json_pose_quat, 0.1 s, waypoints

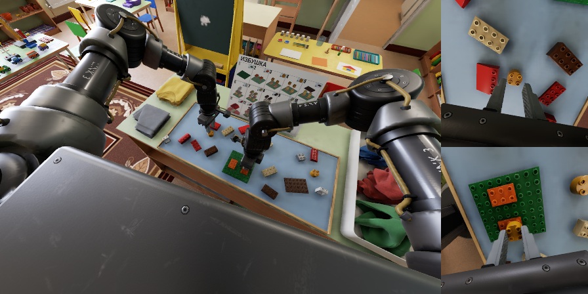R 406 -6 66, 0 -1 -100, 99 -13 0, 25. L 536 218 73, 0 0 -100, -97 24 0, 30. Base. Camera 128 21 671, 47 16 -87, 33 -95 0
{"right": {"position": [0.406, -0.006, 0.066], "rotation": [0.001, 0.751, 0.660, -0.003], "gripper": 0.025}, "left": {"position": [0.536, 0.218, 0.073], "rotation": [0.001, -0.618, 0.786, 0.000], "gripper": 0.030}, "base": [0.000, 0.000, 0.000]}

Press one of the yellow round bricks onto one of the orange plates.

{"right": {"position": [0.407, -0.005, 0.061], "rotation": [0.001, 0.751, 0.660, -0.002], "gripper": 0.000}, "left": {"position": [0.537, 0.218, 0.073]}}
